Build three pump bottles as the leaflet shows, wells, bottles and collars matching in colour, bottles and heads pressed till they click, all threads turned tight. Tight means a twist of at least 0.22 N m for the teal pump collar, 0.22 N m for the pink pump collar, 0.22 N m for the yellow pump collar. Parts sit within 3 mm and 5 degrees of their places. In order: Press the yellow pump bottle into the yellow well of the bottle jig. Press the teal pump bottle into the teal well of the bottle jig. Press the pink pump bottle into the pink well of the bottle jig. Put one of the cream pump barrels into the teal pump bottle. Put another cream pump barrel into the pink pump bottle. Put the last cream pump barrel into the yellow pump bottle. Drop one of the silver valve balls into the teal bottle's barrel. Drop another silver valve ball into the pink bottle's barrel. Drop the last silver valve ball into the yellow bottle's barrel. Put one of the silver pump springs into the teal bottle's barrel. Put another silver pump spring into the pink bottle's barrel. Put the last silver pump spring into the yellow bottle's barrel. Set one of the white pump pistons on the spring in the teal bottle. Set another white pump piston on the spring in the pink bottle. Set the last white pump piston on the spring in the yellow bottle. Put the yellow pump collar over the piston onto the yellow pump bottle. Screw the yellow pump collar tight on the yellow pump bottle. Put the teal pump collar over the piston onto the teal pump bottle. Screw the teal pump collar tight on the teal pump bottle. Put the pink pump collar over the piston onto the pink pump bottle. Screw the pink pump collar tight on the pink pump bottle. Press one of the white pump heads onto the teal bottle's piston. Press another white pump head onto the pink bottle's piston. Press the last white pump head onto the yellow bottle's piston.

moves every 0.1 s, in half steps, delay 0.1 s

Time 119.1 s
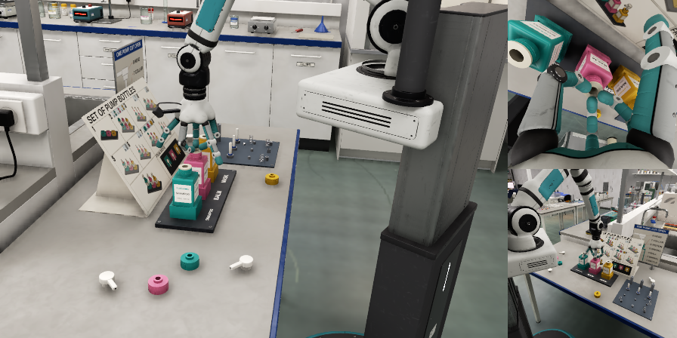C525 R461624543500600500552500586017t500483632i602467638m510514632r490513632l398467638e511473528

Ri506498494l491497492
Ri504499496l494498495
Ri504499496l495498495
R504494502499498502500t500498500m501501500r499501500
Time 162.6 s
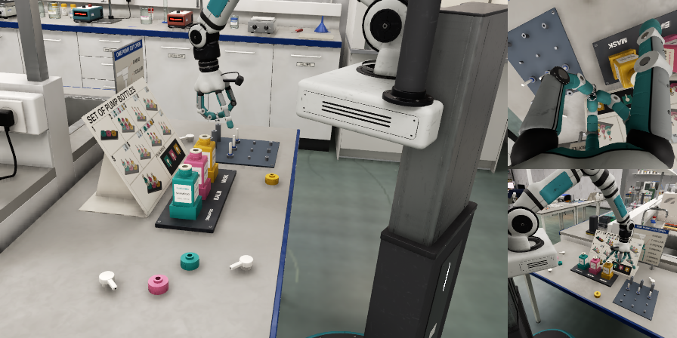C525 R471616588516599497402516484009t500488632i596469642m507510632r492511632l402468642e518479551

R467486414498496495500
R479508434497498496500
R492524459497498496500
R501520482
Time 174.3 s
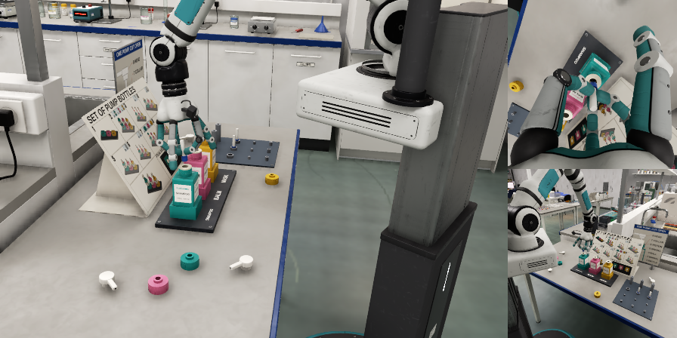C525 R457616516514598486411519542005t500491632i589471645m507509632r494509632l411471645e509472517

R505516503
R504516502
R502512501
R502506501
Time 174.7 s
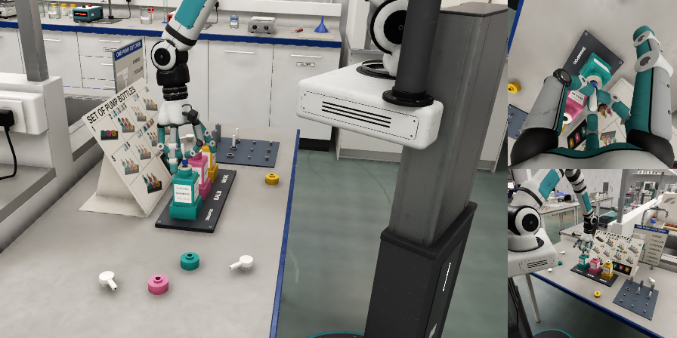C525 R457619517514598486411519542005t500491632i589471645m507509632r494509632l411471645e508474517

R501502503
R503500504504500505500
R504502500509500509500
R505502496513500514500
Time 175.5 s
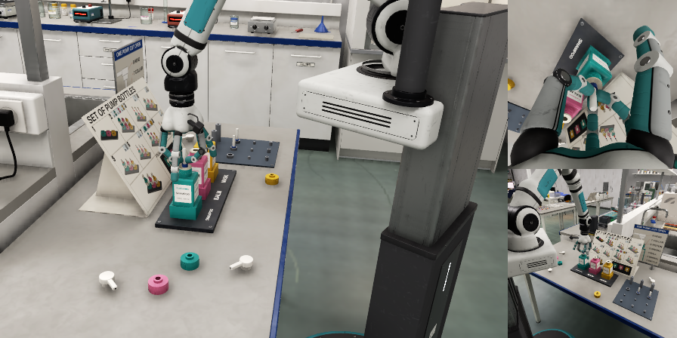C525 R458621516502600497410503543005t500491632i589471645m507509632r494509632l411471645e510472514

Rm487485483
hold
hold
R504502500
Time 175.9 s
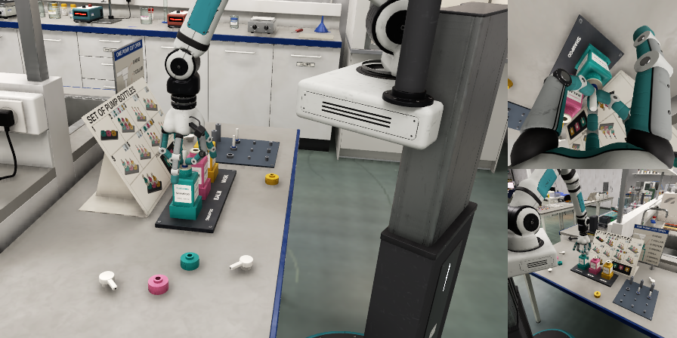C525 R458622516500600499410500543005t500491632i589471645m507509632r494509632l411471645e510471513

R503506499t500515487m490488488r509489489
R502504501t500505496m496496497r503496497
Rt500499500m500500501r500500501
Rm501500500r500501500
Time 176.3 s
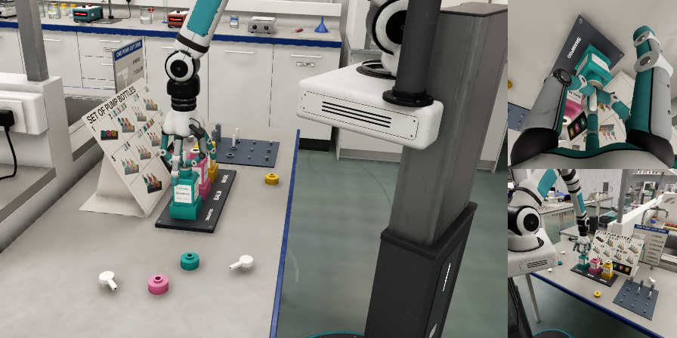C525 R458623516500600499410500543005t500491632i589471645m507509632r494509632l411471645e509472513

Rt500499499m501501499r499501499
hold
Rt500497499m502503499r498502499
Rt500492500i508497496m504506500r496506500l492497496
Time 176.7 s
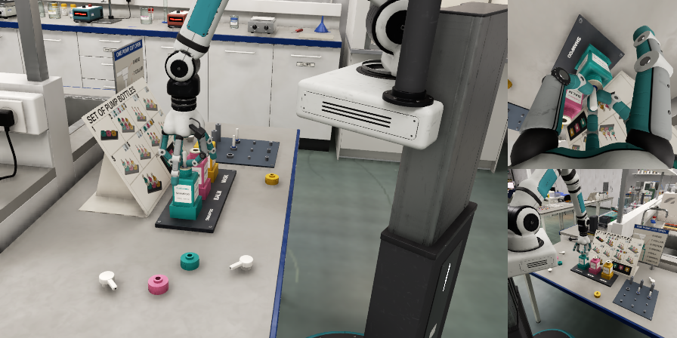C525 R458623516500600499410500543009t500488632i589471645m508510633r493510632l411471645e509472513

Rt500492500i513496492l487496492
Rt500496501i513496492m501503501r497504501l487496492
Ri512496492r499501501l488496492
Ri512496491l489496491
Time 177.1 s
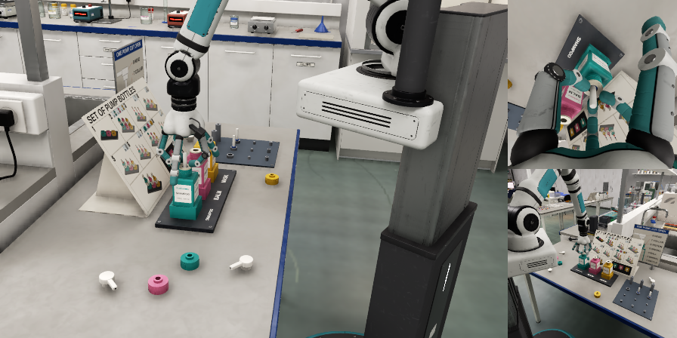C525 R458623516500600499410500543022t500481632i600468639m512515632r489515632l400468639e509472513

Rl492497493
Ri505498495l494498495
R503492499
R503466499i503499497
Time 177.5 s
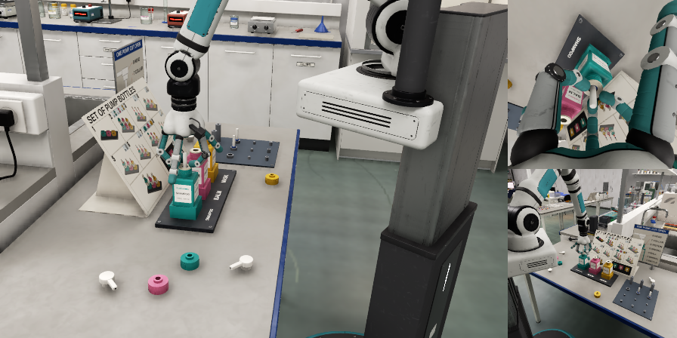C525 R458623516500600499410500543022t500481633i610464631m511515633r489515633l389464631e509472513

R504442505
R510436533
R516444563500498500500
R520462586500496500500
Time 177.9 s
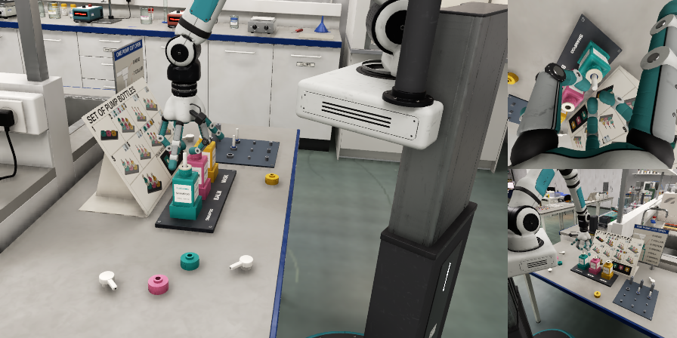C525 R458613519500600499410500543022t500481633i611464631m511515633r489515633l387463629e516465514

R523478601500496500500
R526492607500496500500
R528502608501496498500
R529510606503496499500
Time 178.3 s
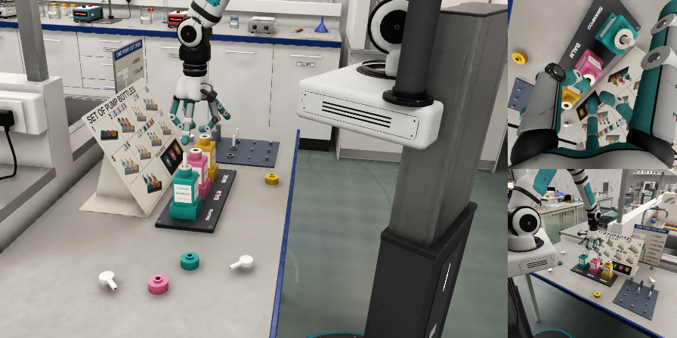C525 R463607541499600499408500540022t500481633i611464631m511515633r489515633l387463629e521463524

R529518606502496501500
R528524604502496501500
R528526604502496501500
R528528604503496499500
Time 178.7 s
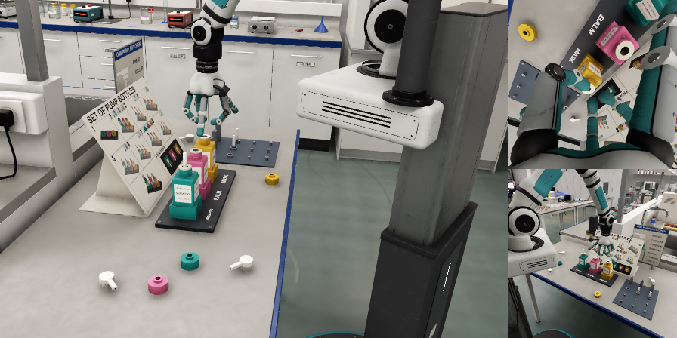C525 R468611564499600499407500537022t500481633i611464631m511515633r489515633l387463629e522466537

R530528605503496499500
R531528603502496501500
R531530603502494501500
R529530602
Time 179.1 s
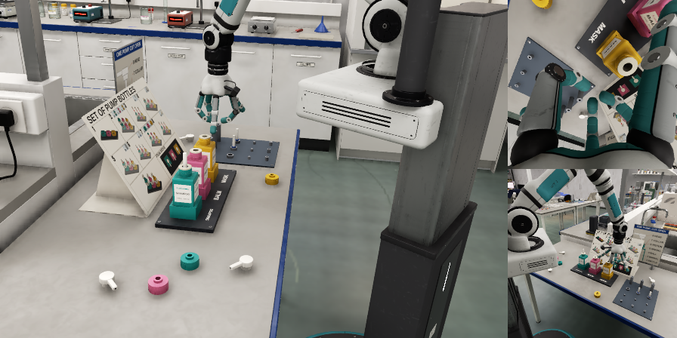C525 R474618588499600499406500534022t500481633i611464631m511515633r489515633l387463629e522474550

R528530604502496501500
R527534601502496501500
R528538599503496499500
R527546594503496499500
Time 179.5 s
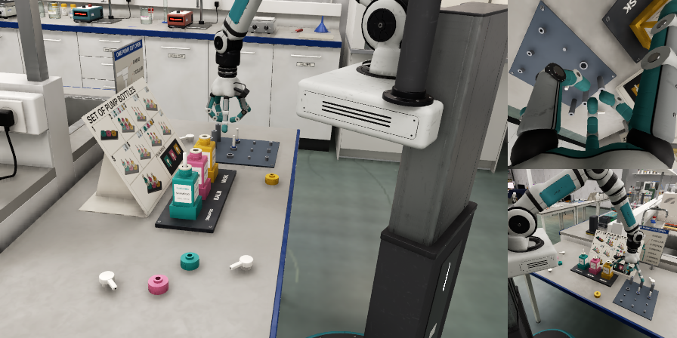C525 R479626611499600499405499530022t500481633i611464631m511515633r489515633l387463629e524484563

R524552586502496501500
R517554561500496500500
R511550535
R504528514
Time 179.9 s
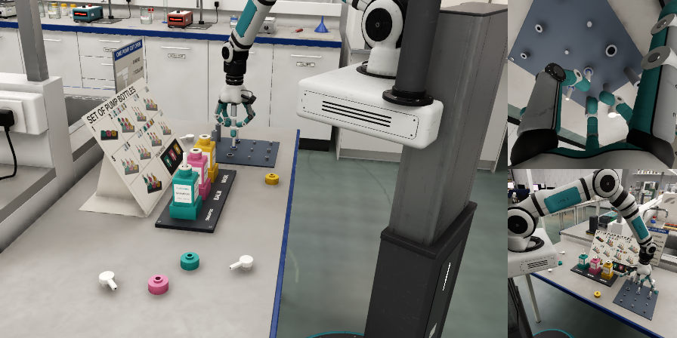C525 R484637629500600499404500527022t500481633i611464631m511515633r489515633l387463629e526499574

R502506501
hold
R501498498502500501500
hold
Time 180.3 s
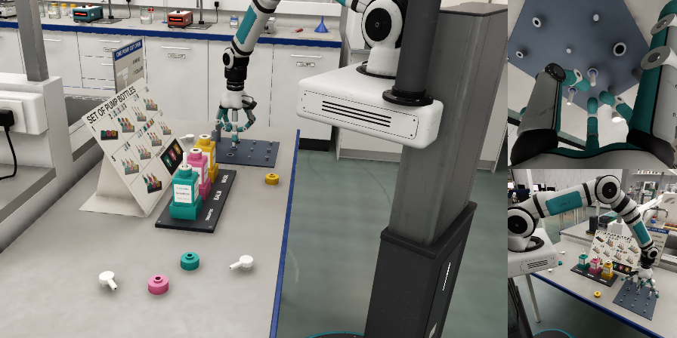C525 R485641631500600499404500527022t500481633i611464631m511515633r489515633l387463629e525503576

R501498498
R501500498
R501516498
R502534496
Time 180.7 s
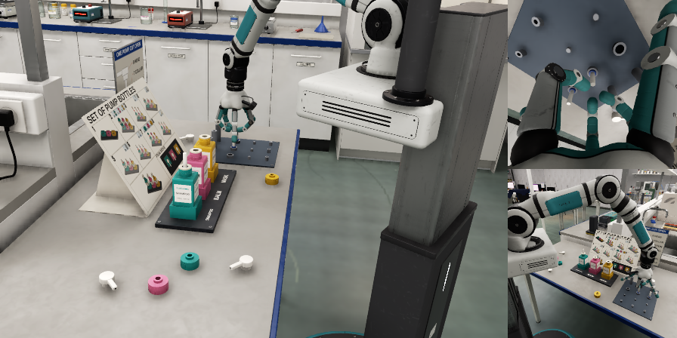C525 R484642631499600500404499527022t500481633i611464631m511515633r489515633l387463629e525503576

R502540496
R502538496500498500500
R501534498
R503530499
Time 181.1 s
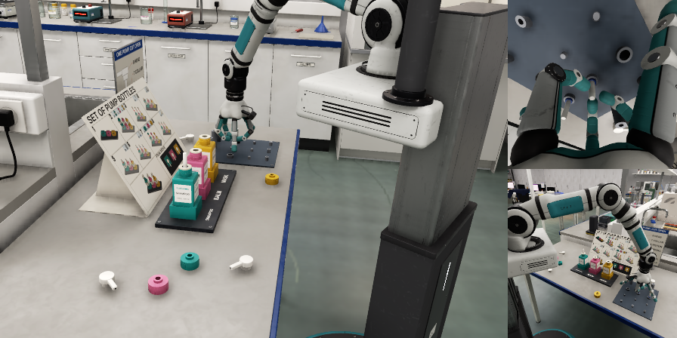C525 R484651631500600500403500526022t500481633i611464631m511515633r489515633l387463629e524509577

R503516499
R503504499
hold
Rt500502500i502500498m499498500r501498500
R501498498t500505500m497496500r503496500
Rt500505500m497495500r503496500
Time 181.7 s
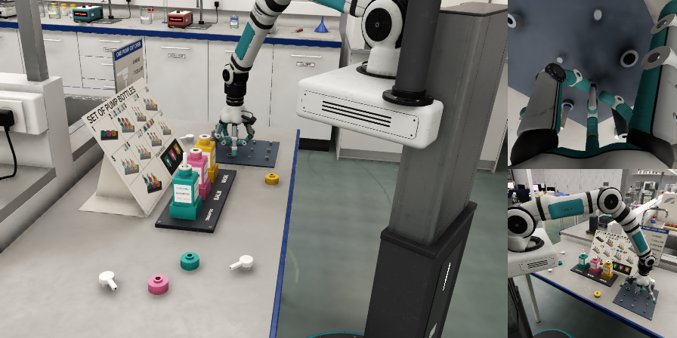C525 R485654631500600500403500526022t500481633i611464631m511515633r489515633l387463629e524513578

Rt500505500i502499498m497495500r503496500
Rt500505500m497495500r503495500
Rt500505500m496495500r503495500
Rt500501499m496495499r502497499
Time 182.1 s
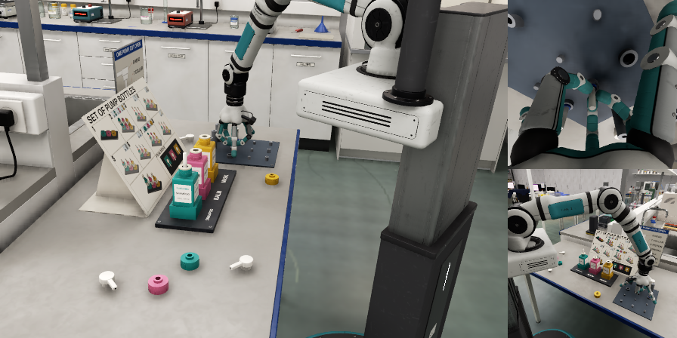C525 R484654631500600500403500526009t500488633i611464631m508510633r493510633l387463629e524513578

Rt500505496m497497496r503496496
Rt500513488i499500501m493491489r507491489l503501503
Rt500519483i495501504m490487484r511486485l506502505
Rt500514488i493502506m491490489r509489489l506502506
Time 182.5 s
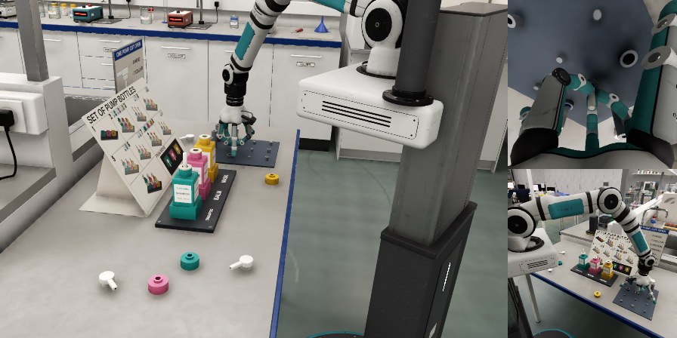C525 R484654631500600500403500526005t500489632i611464631m506507633r493508633l388463630e524513578

Ri493502505l506502505
Rt500514488i494502505l506502505
Ri494502504l506502505
Ri494502504l506502504
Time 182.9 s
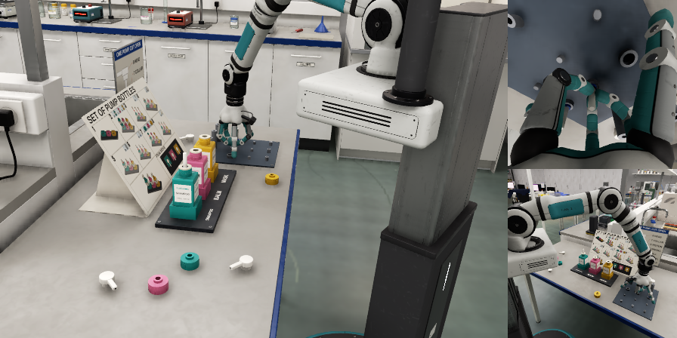C525 R484654631500600500403500526005t500490632i603466637m506507632r493508632l395466636e524513578

hold
Ri496502503
Ri496502502l504501502
R501498498l505502503
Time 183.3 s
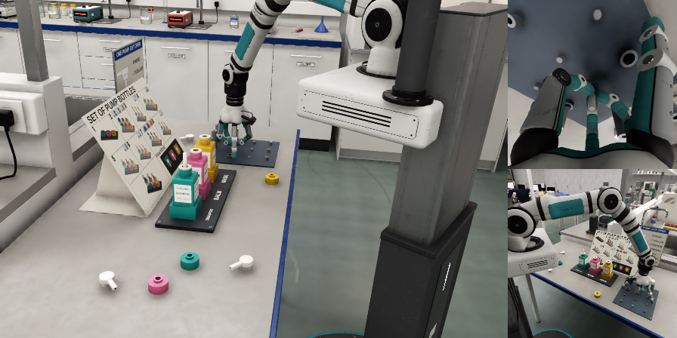C525 R484654631500600500403500526005t500490632i597468641m506507633r493509632l401468640e524513578

hold
Ri497501501l505502502
Ri496501502
Ri496501502l503501501
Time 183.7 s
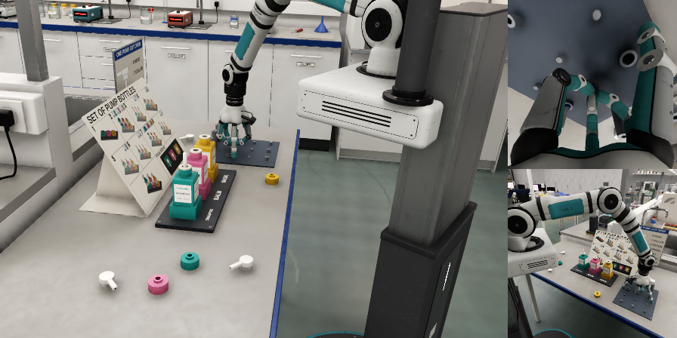C525 R484654631500600500403500526005t500490632i593470643m506507633r493509632l407470643e524513578

R501484498500502500500l502501501
R502458496500504500500
R500432491499508497500
R496414482497516496500
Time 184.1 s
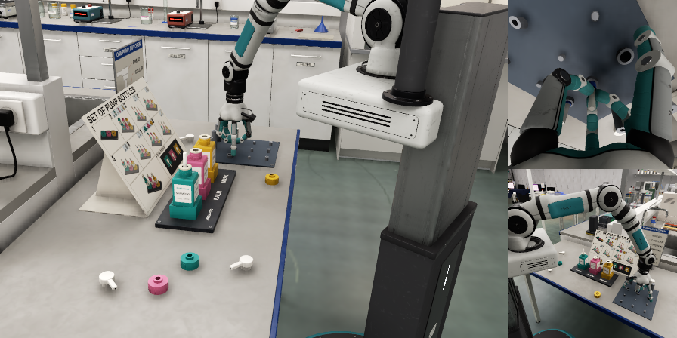C525 R484652631500600500404500527005t500490632i590471645m506507633r493509632l410471644e524509577

R490410467497520496500t500515487m490489488r509488488
R488416450496520495500t500516486m490489487r510488487
R483426434496522495500t500517483m489487485r511486485
R477438424495522497500t500519481m488486483r512485483
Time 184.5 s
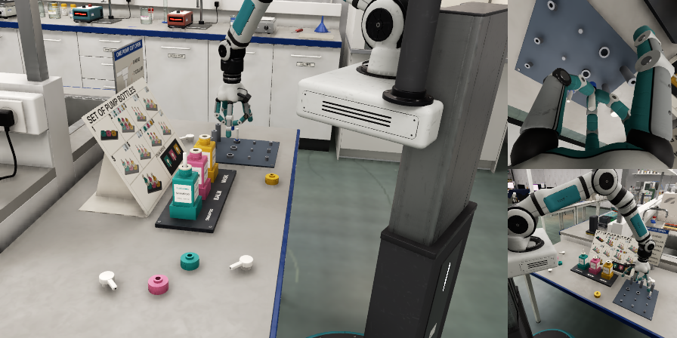C525 R483633625502600499408502539004t500490632i589471645m506507633r493509632l411471645e525493571

R476450414495520497500
R476460410495522497500t500519482
R474466409495522497500
R473472406493520496500
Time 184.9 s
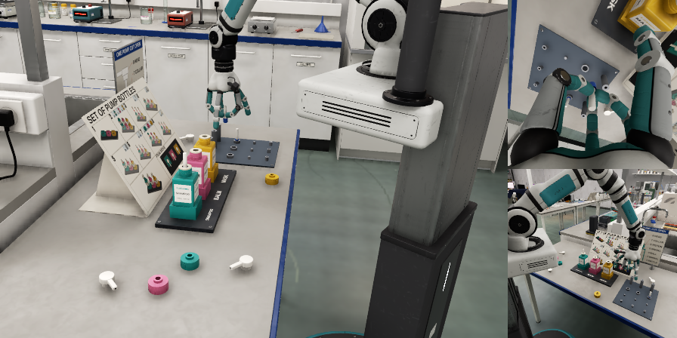C525 R477620605504600495417506555004t500490632i589471645m506508632r493509632l411471645e523481560

R473476406493520496500
R473476406495522497500
R476478405494522499500
R476478405494520499500
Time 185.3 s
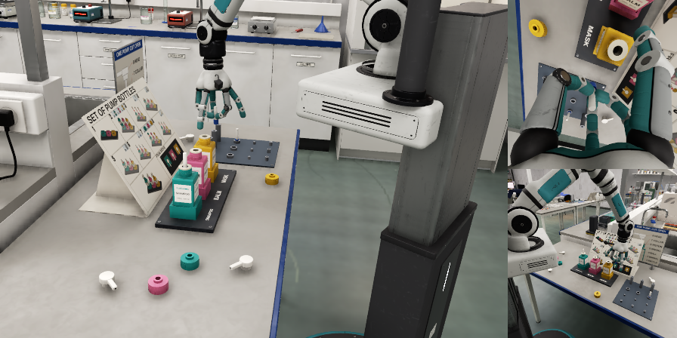C525 R471614584506599490427511568004t500490632i589471645m506508632r494509632l411471645e521475549

R474480404494520499500
R474484404494520499500
R476492405494522499500
R477502408494522499500
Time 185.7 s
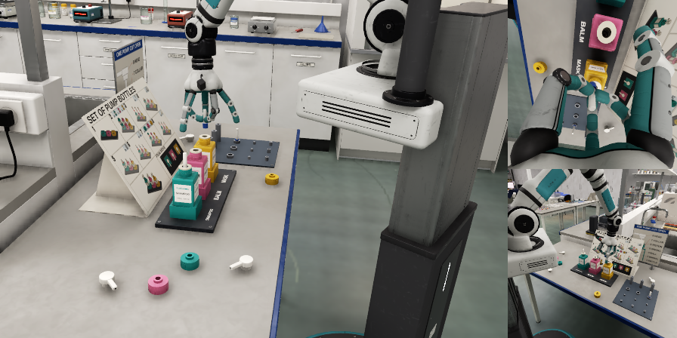C525 R466611565505599486438514577004t500490632i589471645m506508632r494509632l411471645e519470539

R483514423494518499500
R490526447495514502500
R497526471496508503500
R501512489497504501500
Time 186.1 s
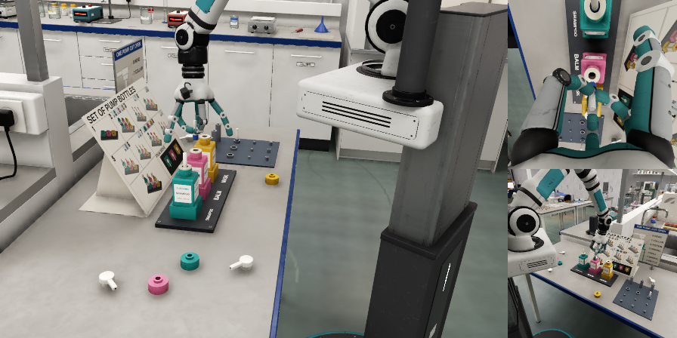C525 R461614545503598482451517585004t500490632i589471645m506508632r494509632l411471645e515470533

hold
hold
hold
hold
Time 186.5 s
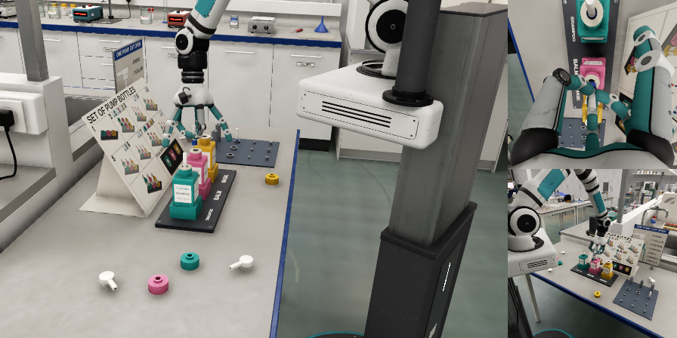C525 R460615543503598481452518586004t500490632i589471645m506508632r494509632l411471645e514471533

R504498502
hold
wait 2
R506508501
R508516502497500501500
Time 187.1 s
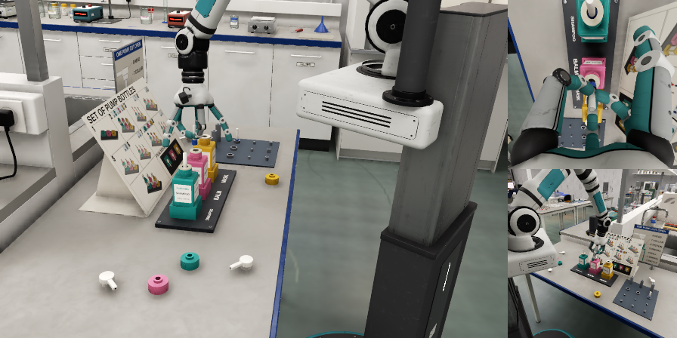C525 R460615543503598481452518586004t500490632i589471645m506508632r494509632l411471645e514471533

R506516501
R504512502
R504508502
R503502504
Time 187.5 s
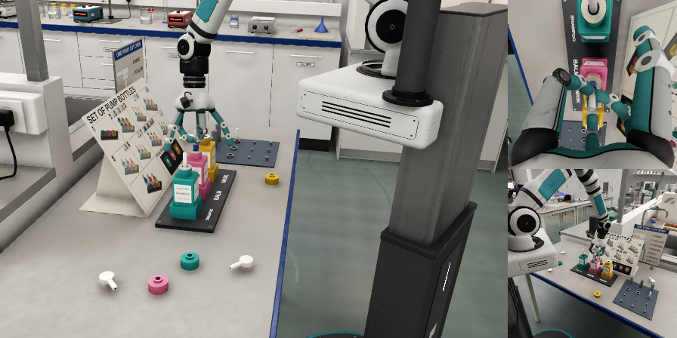C525 R461619544503598479452519586004t500490632i589471645m506508632r494509632l411471645e513473534

R503500504506500501500
R503502499514500503500
R503504495519500503500
R503504495521500502500
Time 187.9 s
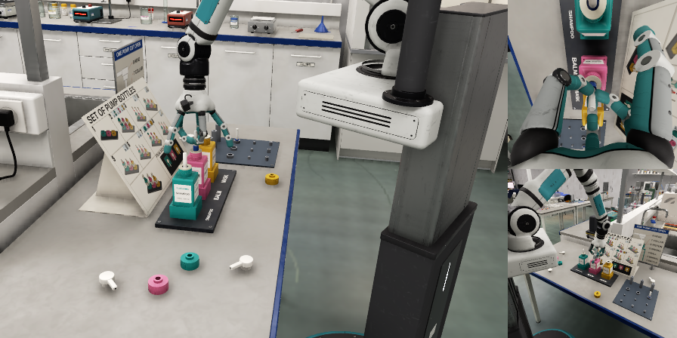C525 R461620544502599484452514587004t500490632i589471645m506508632r494509632l411471645e513473533

R505504496520500501500
R503504495514500503500
R504502497508500502500
R503498499
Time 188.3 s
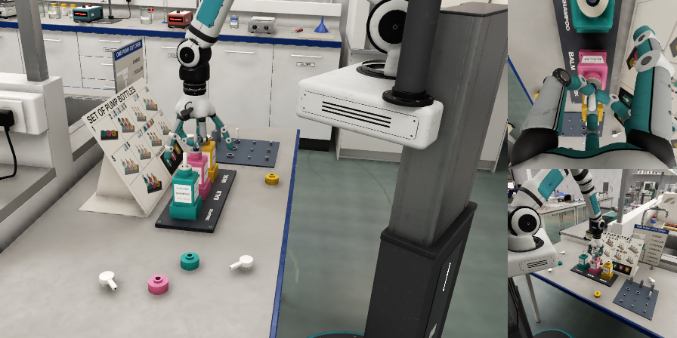C525 R461622543500600498452502588004t500490632i589471645m506508633r494509632l411471645e512472528

hold
hold
R503504499
R503508499t500515487m490489488r509488488
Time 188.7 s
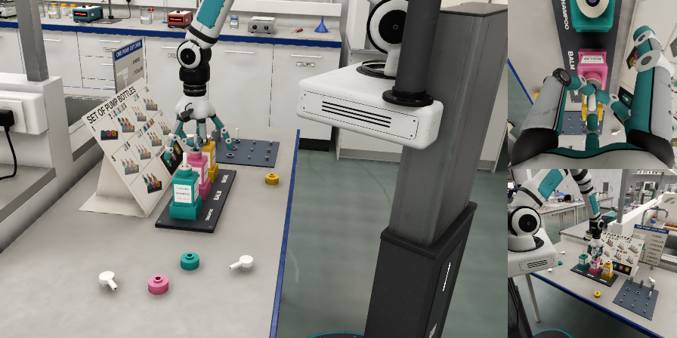C525 R461622543500600499452501588004t500490632i589471645m506508633r494509632l411471645e512472528

Rt500505496m496496496r504496496
R504500502t500499500m501500500r500500501
Rr500501500
Rt500499500m501501500r499501500
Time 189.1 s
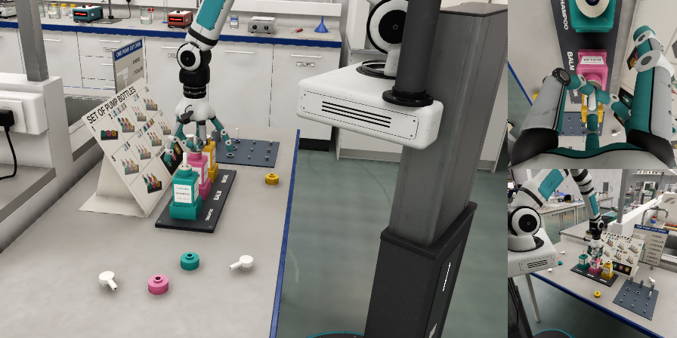C525 R461623543500600499452500588007t500489633i589471645m507508633r493509633l411471645e511472528

hold
R503498499t500497499m501503499r498502499
Rt500493499i508497496m504506499r496506499l492497496
Rt500493500i513496492m504506500r496506500l485495491
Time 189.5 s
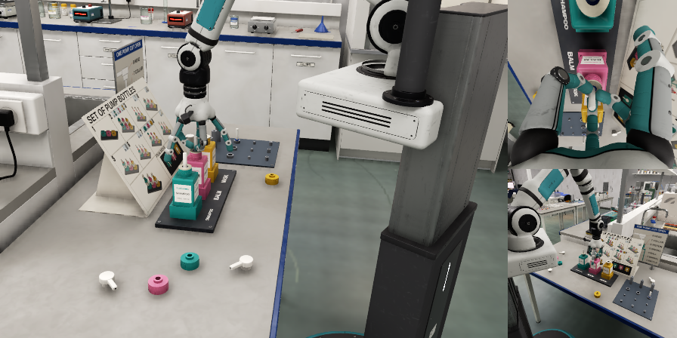C525 R461623543500600499452501588010t500487633i589471645m508510633r492511633l411471645e511473528

Rt500496500i516495489r497504500l484495490
Ri513496491m501502500l486495490
Ri510497493l491497493
Ri507498494r500499500l494498495
